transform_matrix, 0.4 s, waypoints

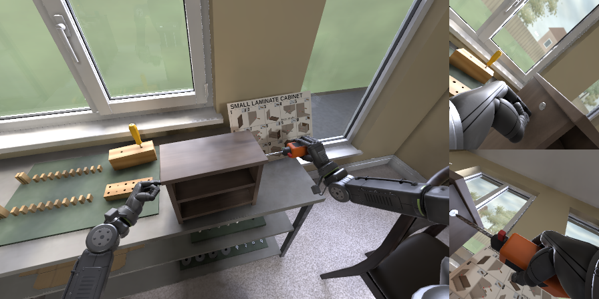R 574 -393 955, 88 33 -33, 33 5 94, 24, tips 12 17 105, 17 61 107, 3 46 101, -11 45 97, -23 59 92. L 537 75 930, 23 -97 0, -97 -23 0, 0, tips 18 -37 68, 14 -40 105, 5 -36 62, -8 -34 56, -19 -32 50. Base. Head -14 42. Camera 135 -22 1406, 72 -18 -67, -24 -97 0
right matrix: -0.329 0.335 0.883 0.574 0.942 0.049 0.332 -0.393 0.068 0.941 -0.332 0.955; gripper: 0.024; thumb: 0.012 0.017 0.105; index: 0.017 0.061 0.107; middle: 0.003 0.046 0.101; ring: -0.011 0.045 0.097; little: -0.023 0.059 0.092
left matrix: -0.003 -0.972 0.235 0.537 0.002 -0.235 -0.972 0.075 1.000 -0.003 0.003 0.930; gripper: 0.000; thumb: 0.018 -0.037 0.068; index: 0.014 -0.040 0.105; middle: 0.005 -0.036 0.062; ring: -0.008 -0.034 0.056; little: -0.019 -0.032 0.050
base: 0.000 0.000 0.000
head: -0.243 0.733

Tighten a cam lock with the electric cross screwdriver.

right matrix: -0.343 0.335 0.878 0.573 0.937 0.058 0.344 -0.391 0.064 0.940 -0.334 0.956; gripper: 0.009; thumb: 0.009 0.038 0.102; index: 0.017 0.045 0.105; middle: 0.005 0.034 0.094; ring: -0.009 0.036 0.092; little: -0.022 0.057 0.092
left matrix: 0.004 -0.972 0.235 0.537 0.001 -0.235 -0.972 0.075 1.000 0.004 0.000 0.931; ring: -0.008 -0.033 0.056
base: 0.000 -0.001 0.000
head: -0.242 0.733
